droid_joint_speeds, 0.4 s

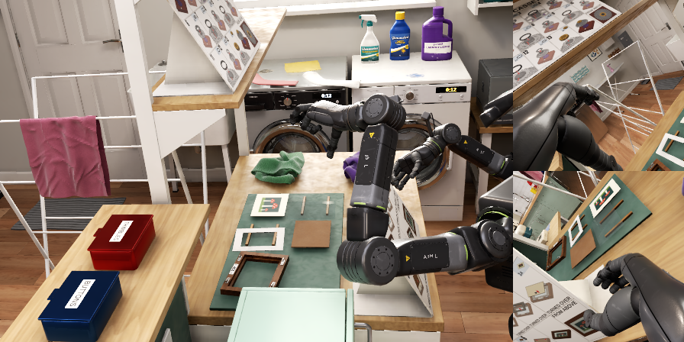R joints 60 38 -31 107 -80 69 -108, 470 -39 136, -46 87 -20, 84 35 -42, 41, tips 15 21 124, 21 75 125, 4 79 125, -12 78 122, -28 82 109. L joints 147 73 -70 111 75 -93 38, 419 385 426, 58 8 -81, -80 -12 -59, 96, tips 15 12 123, 24 -105 124, 6 -106 125, -10 -40 66, -21 -39 60. Torso joints 176. Base. Camera -524 1303 975, 71 -56 -43, -65 -76 -9

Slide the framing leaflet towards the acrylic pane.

[0.01, -0.21, -0.14, -0.34, 0.20, 0.22, -0.29, 0.67, 0.000, 0.019, -0.001, 0.000, -0.014, -0.001, 0.000, -0.012, -0.001, 0.000, -0.012, 0.000, 0.000, -0.020, 0.000, 0.00, 0.00, 0.00, 0.00, 0.00, 0.00, 0.00, 0.00, 0.000, 0.000, 0.000, 0.000, 0.000, 0.000, 0.000, 0.000, 0.000, 0.000, 0.000, 0.000, 0.000, 0.000, 0.000, 0.000, 0.000, 0.000, 0.000]
